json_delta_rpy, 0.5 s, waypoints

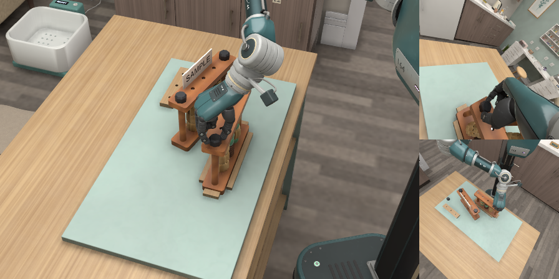R 497 -55 193, 0 0 -100, 100 10 0, 13, tips 14 26 125, 16 64 126, 7 45 69, -10 42 61, -22 41 56. Base. Camera 671 771 1064, -13 -68 -72, -98 20 0

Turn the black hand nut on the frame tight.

{"arm": {"position": {"x": -0.1, "y": 0.5, "z": 0.4}, "thumb": {"thumb_x": -14.7, "thumb_y": 1.4, "thumb_z": -0.7}, "index": {"index_x": 14.3, "index_y": -0.8, "index_z": 0.0}, "middle": {"middle_x": 0.0, "middle_y": -0.1, "middle_z": -0.8}, "little": {"little_x": 0.6, "little_y": 0.1, "little_z": -0.8}}}
